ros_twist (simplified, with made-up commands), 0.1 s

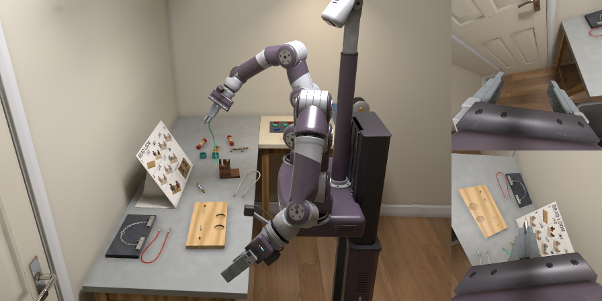R 432 -299 410, 60 29 -75, 80 -25 55, 3. L 287 497 318, 74 10 -67, -23 -90 -38, 90. Base. Camera 226 1294 1021, 8 -90 -43, -100 -7 -4

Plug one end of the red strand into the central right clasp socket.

right_twist: {linear: {x: 0.000, y: 0.000, z: 0.000}, angular: {x: 0.00, y: 0.00, z: 0.00}}
right_gripper: {position: 0.000}
left_twist: {linear: {x: 0.098, y: -0.164, z: -0.073}, angular: {x: -0.11, y: 0.05, z: -0.31}}
left_gripper: {position: 0.087}
cmd_vel: {linear: {x: 0.000, y: 0.000}, angular: {z: 0.00}}
